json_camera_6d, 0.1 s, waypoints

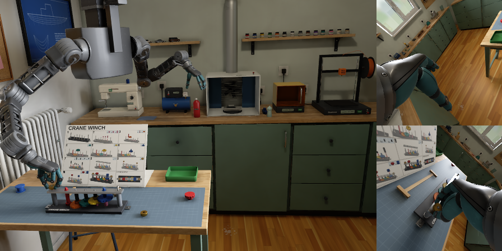R -562 246 1248, 4 96 28, 99 -7 10, 19, tips 14 29 124, 25 63 125, 6 63 125, -10 41 59. L 40 -242 1935, 5 96 28, -81 -13 57, 96, tips 15 12 123, 21 -106 124, 4 -106 125, -13 -107 122. Base. Camera 660, -5 -96 -28
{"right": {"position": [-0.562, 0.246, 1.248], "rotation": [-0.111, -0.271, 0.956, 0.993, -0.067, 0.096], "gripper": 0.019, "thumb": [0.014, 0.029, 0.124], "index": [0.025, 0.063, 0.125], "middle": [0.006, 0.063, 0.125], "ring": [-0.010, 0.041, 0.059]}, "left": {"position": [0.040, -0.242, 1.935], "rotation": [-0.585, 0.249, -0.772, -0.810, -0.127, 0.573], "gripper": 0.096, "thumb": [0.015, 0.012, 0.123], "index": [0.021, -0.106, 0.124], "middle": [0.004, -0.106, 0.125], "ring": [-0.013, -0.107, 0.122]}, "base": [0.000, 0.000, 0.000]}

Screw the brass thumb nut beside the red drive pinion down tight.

{"right": {"position": [-0.561, 0.247, 1.250], "rotation": [0.163, -0.279, 0.946, 0.986, 0.008, -0.168], "gripper": 0.005, "thumb": [0.017, 0.049, 0.117], "index": [0.022, 0.055, 0.122], "middle": [0.005, 0.053, 0.121], "ring": [-0.010, 0.041, 0.058]}, "left": {"position": [0.040, -0.242, 1.935], "rotation": [-0.585, 0.250, -0.772, -0.810, -0.127, 0.573], "gripper": 0.096, "thumb": [0.015, 0.012, 0.123], "index": [0.021, -0.106, 0.124], "middle": [0.004, -0.106, 0.125], "ring": [-0.013, -0.107, 0.122]}, "base": [0.000, 0.000, 0.000]}
